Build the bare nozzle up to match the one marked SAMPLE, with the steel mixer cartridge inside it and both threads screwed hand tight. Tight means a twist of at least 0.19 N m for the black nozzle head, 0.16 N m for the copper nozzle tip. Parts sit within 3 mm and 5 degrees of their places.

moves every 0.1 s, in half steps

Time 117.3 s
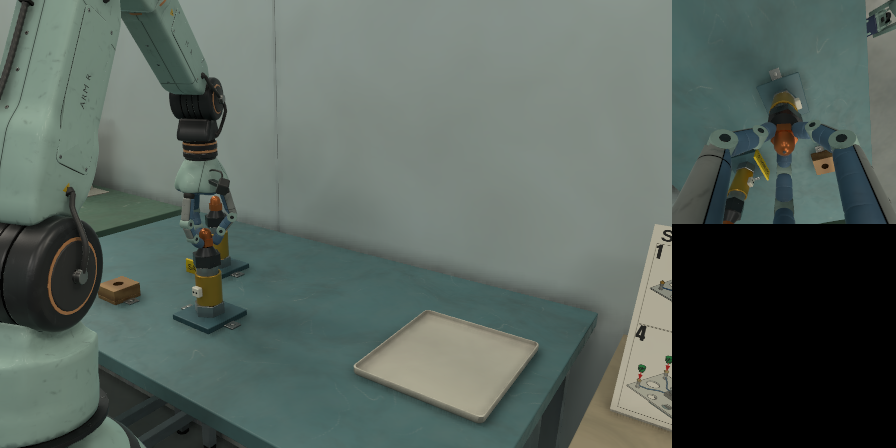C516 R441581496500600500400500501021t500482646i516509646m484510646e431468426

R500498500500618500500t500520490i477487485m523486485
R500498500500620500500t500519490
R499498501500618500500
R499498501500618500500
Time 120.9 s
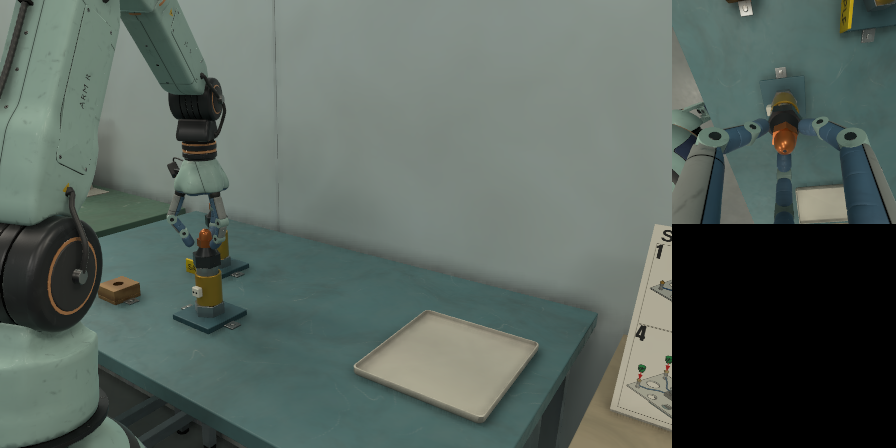C516 R441581496500600500592500540038t500472647i524513646m477514646e431468426

R500500500500386500500
R500500500500388500500
R500500500500386500500
R500500500500388500500
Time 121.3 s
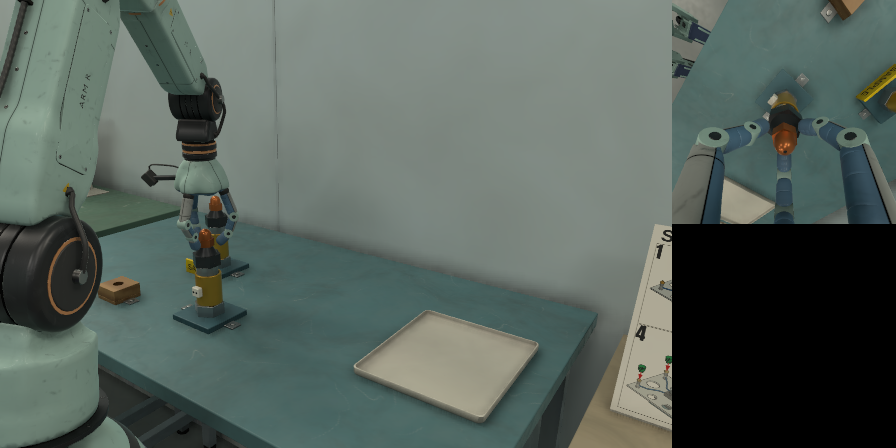C516 R441581496500600500530500595038t500472647i524513646m477514646e431467426

R500500500500388500500
R500500500500388500500
R500500500500386500500
R501500501500386500500t500505500i492495500m508495500
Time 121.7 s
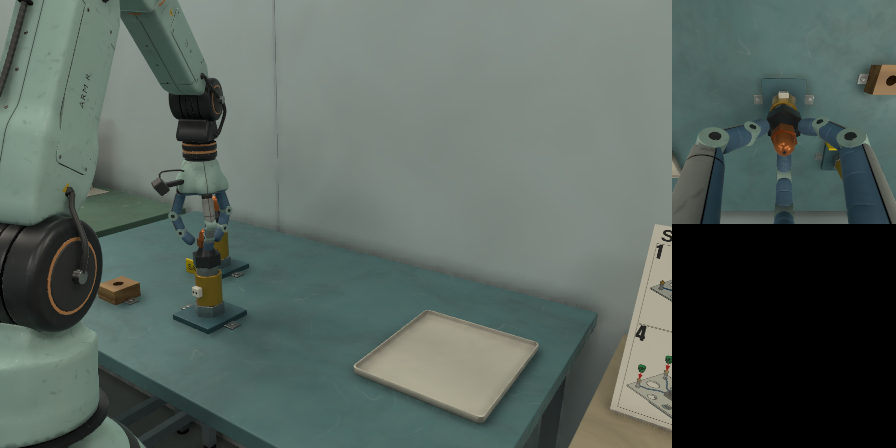C516 R441581496500600500449500586038t500472647i524513646m477514646e431467426

R501500501500386500500
R500500500500408500500t500505500i496498500m504498500
R499500499500454500500t500505500i499500500m499500500
Rt500505500i501501500m499501500
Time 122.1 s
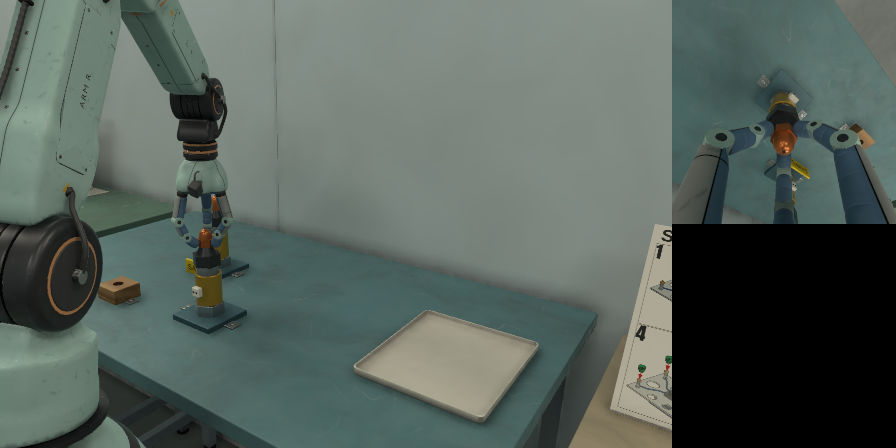C516 R441581496500600500408500539026t500479647i518510646m481511647e431468426

R500500500501498499500t500504499i494497498m507496498
Rt500509495i486492493m515491493
R500500500500500500500t500510494i485491492m517490492
Rt500512493i484491491m517490490
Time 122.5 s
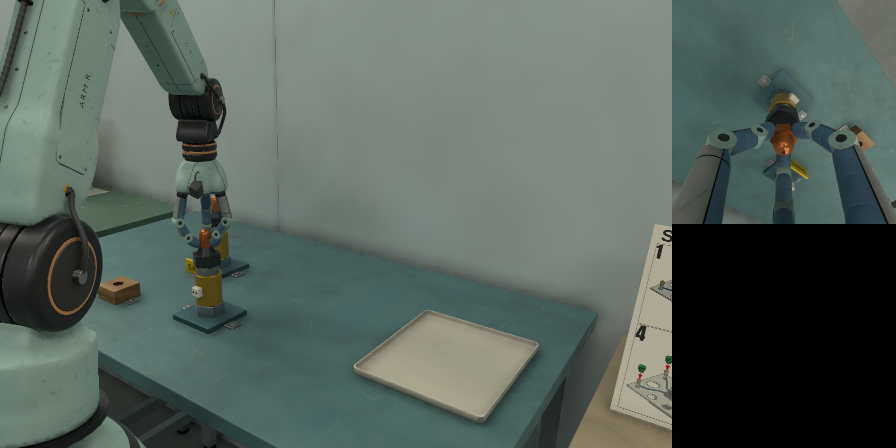C516 R441581496500600500408500538022t500481646i516509646m483509646e431467426

Rt500513494i483491491m518490490
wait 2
R501496499m518489490
hold
Rt500513494i482490490m519488489
Rt500515492i479488487m522487486
Rt500517491i477487485m524485484
R501496499500506500500t500518490i476486484m525485483
